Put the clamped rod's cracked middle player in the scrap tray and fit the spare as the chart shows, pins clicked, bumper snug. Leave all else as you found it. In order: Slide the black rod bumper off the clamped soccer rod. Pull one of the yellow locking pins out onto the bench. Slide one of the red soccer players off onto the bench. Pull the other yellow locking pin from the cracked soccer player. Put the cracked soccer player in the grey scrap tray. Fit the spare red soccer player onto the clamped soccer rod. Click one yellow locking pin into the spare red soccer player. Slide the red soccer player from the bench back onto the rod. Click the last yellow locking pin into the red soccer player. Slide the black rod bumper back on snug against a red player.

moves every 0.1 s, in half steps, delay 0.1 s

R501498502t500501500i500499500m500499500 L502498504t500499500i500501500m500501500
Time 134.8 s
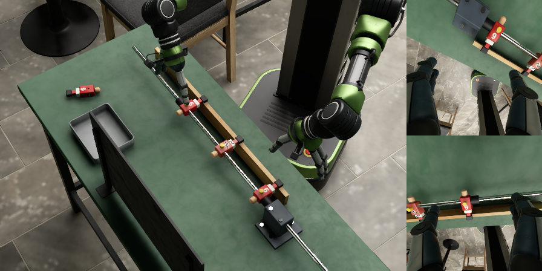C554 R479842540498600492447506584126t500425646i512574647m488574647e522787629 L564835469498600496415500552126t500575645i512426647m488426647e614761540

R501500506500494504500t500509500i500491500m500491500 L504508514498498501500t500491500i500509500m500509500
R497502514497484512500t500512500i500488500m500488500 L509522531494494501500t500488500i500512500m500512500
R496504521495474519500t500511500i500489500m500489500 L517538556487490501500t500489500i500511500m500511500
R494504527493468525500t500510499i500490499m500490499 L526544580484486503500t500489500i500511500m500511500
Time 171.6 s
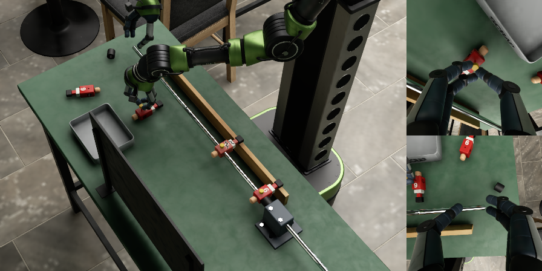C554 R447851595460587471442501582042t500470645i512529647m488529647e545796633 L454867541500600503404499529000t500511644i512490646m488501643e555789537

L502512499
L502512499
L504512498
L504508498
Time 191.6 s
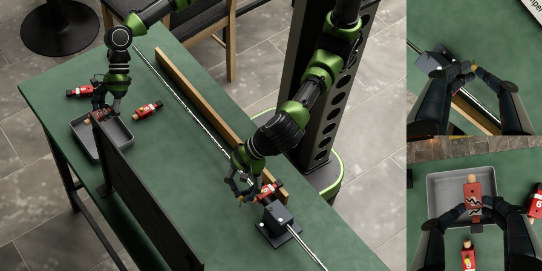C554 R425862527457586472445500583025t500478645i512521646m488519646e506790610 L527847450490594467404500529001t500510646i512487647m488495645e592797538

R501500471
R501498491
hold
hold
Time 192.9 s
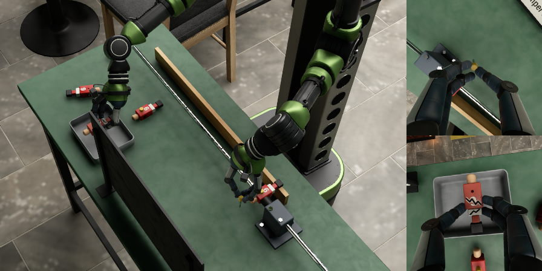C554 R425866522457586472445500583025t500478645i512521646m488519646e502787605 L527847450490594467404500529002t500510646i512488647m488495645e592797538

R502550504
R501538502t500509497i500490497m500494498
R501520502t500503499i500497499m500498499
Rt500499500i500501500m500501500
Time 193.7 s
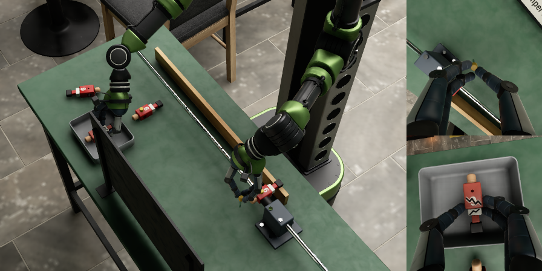C554 R425874522457586472445500583031t500475645i512524647m488521646e497784601 L527847450490594467404500529002t500510646i512488647m488495645e592797538

Rt500496500m500510501
Ri500503500m500510501
Rm500509501
hold
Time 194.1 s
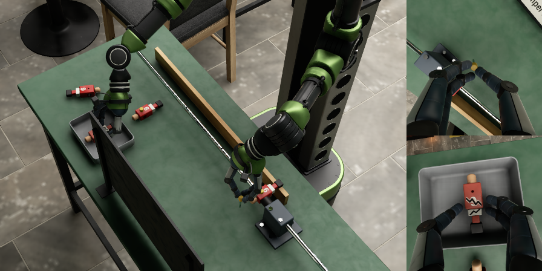C554 R425874522457586472445500583041t500470645i512529647m488528646e497783601 L527847450490594467404500529002t500510646i512488647m488495645e592797538

hold
hold
R503478503m500503501
R504454505
R503424507500496504500m500499500
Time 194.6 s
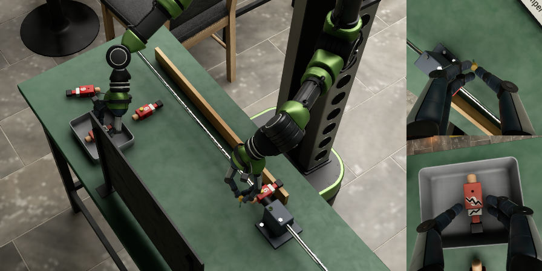C554 R425874522457586472445500583044t500470645i512529647m488533647e497784601 L527847450490594467404500529002t500510646i512488647m488495645e592797538

R501410513502488510500m500496500
R492418517507476521500
R481434521511464530500
R471450523515454539500m500498500
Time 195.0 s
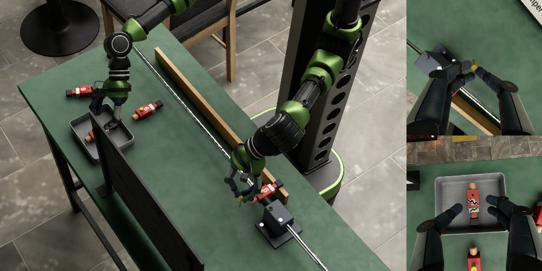C554 R425861524455584470440496580043t500470645i512529647m488531647e504788607 L527847450490594467404500529002t500510646i512488647m488495645e592797538

R467454525517448545500
R465456526523446549500
R466454527526446550500
R469454529529448548500
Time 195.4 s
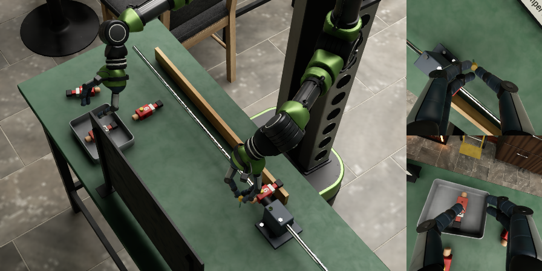C554 R419852527444574463424472558042t500470645i512529647m488529647e505789610 L527847450490594467404500529002t500510646i512488647m488495645e592797538

R471456530531450543500
R474462526531458537500
R476470525530464529500
R478472525532466525500
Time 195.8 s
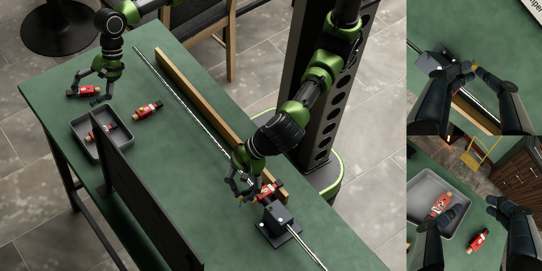C554 R414845532438565457422444527042t500470645i512529647m488529647e505790611 L527847450490594467404500529002t500510646i512488647m488495645e592797538

R479470526537462526500
R479470528538462523500
R481472528537464521500
R484476529538466517500
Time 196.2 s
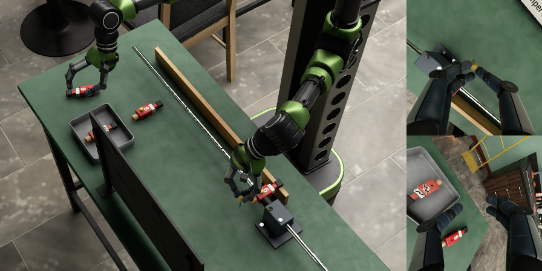C554 R410840536437564456429429498042t500470645i512529647m488529647e503789610 L527847450490594467404500529002t500510646i512488647m488495645e592797538

R486478528540464513500
R485476530545458509500
R484476533550454505500
R483476538555450501500
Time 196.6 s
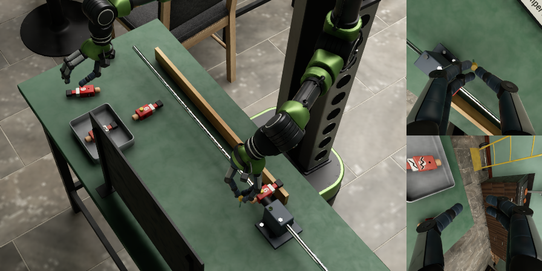C554 R407836540441569458440428466042t500470645i512529647m488529647e500787608 L527847450490594467404500529002t500510646i512488647m488495645e592797538

R486478539555448496500
R489480540555446492500
R489482540553446486500
R490484539551446483500
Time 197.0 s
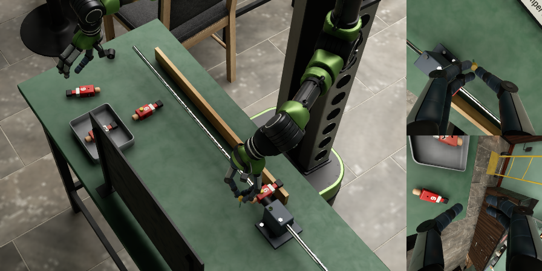C554 R404833547454581465456445429042t500470645i512529647m488529647e493783603 L527847450490594467404500529002t500510646i512488647m488495645e592797538

R490486539550446479500
R492488538546444476500
R492490538542442471500
R494490537539444468500
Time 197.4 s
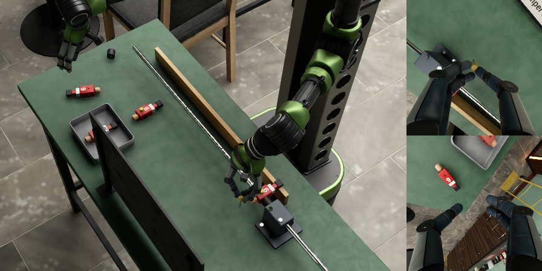C554 R403831553473594479479473406042t500470645i512529647m488529647e485776598 L527847450490594467404500529002t500510646i512488647m488495645e592797538

R495490535534448468500
R497492529528456475500
R499494522522468480500
R501496513512480488500
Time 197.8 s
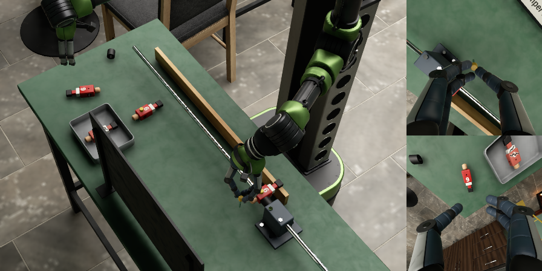C554 R402830559495600494507495400042t500470645i512529647m488529647e478768594 L527847450490594467404500529002t500510646i512488647m488495645e592797538

hold
hold
hold
hold
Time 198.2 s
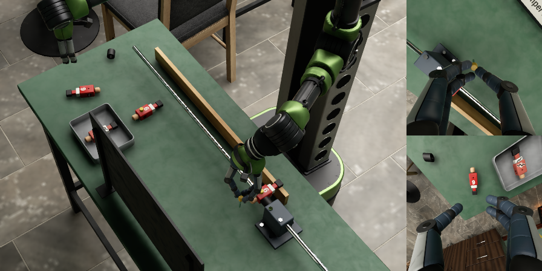C554 R402830561501600500515500401042t500470645i512529647m488529647e476766592 L527847450490594467404500529002t500510646i512488647m488495645e592797538

R501502502
R502508504e497504497 L501496502e498508496
R502514504e497512497 Le498516496
R503520503e497520497 Le498524496
R503526501e497526497 Le498530494
